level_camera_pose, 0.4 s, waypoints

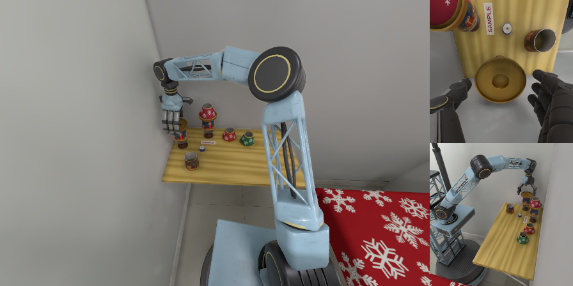R -214 521 631, -4 100 -2, -14 -3 -99, 129, tips 0 -76 176, 30 73 178, 0 77 179, -30 73 178. Base. Head 10 48. Camera 724, 0 74 67, 100 0 0
R446630408496600498486497401129t500500500i500500500m500500500r500500500 B500500500 E500500

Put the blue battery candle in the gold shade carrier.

R457624405496600500504500400109t500512500i500490500m500492499r500490500
